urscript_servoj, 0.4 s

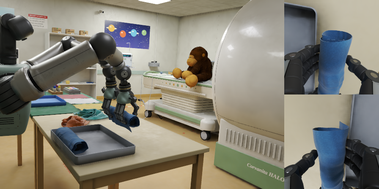R joints 123 12 -113 89 -70 24 -25, 586 -28 925, 17 4 -99, -96 -21 -17, 50, tips 0 -38 145, 23 30 147, 0 30 147, -23 30 146. L joints 129 21 -118 101 -70 23 -1, 560 112 925, 16 4 -99, 96 21 16, 50, tips 0 37 145, 23 -25 146, 0 -31 147, -23 -31 147. Torso joints 572. Base. Camera 129 -1167 1233, 42 90 -15, 91 -41 5
servoj([2.1506, 0.2082, -1.9704, 1.5604, -1.2201, 0.4107, -0.4320]) # right
rq_move(154) # right
set_thumb([0.000, -0.038, 0.145]) # right
set_index([0.023, 0.030, 0.147]) # right
set_middle([0.000, 0.030, 0.147]) # right
set_ring([-0.023, 0.030, 0.146]) # right
servoj([2.2469, 0.3669, -2.0611, 1.7682, -1.2278, 0.3988, -0.0107]) # left
rq_move(153) # left
set_thumb([0.000, 0.037, 0.145]) # left
set_index([0.023, -0.025, 0.146]) # left
set_middle([0.000, -0.031, 0.147]) # left
set_ring([-0.023, -0.031, 0.147]) # left
set_torso([0.572])
set_base([0.000, 0.000, 0.0000])

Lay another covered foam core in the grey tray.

servoj([2.1491, 0.2070, -1.9720, 1.5560, -1.2196, 0.4111, -0.4340]) # right
rq_move(183) # right
set_thumb([0.000, -0.029, 0.143]) # right
set_index([0.023, 0.025, 0.146]) # right
set_middle([0.000, 0.024, 0.146]) # right
set_ring([-0.023, 0.025, 0.146]) # right
servoj([2.2454, 0.3656, -2.0621, 1.7640, -1.2270, 0.4000, -0.0141]) # left
rq_move(183) # left
set_thumb([0.000, 0.029, 0.143]) # left
set_middle([0.000, -0.024, 0.146]) # left
set_ring([-0.023, -0.024, 0.146]) # left
set_base([-0.011, -0.001, 0.0085])
